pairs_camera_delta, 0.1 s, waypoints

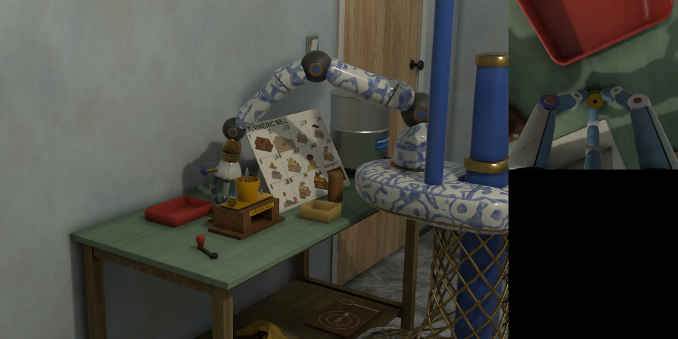R -99 105 2426, -15 92 36, 0 -36 93, 20, tips 0 -17 146, 18 10 146, -15 8 146. Base. Camera 750, 0 -97 -26

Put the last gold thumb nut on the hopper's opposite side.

position x=+3 y=-33 z=-38 rotation rx=+0.3 ry=-0.7 rz=-0.3 grip=-15 thumb thumb_x=+0 thumb_y=+12 thumb_z=-6 index index_x=-16 index_y=-9 index_z=-8 middle middle_x=+15 middle_y=-8 middle_z=-8 | base forward=+0 left=+0 turn_left=+0.0
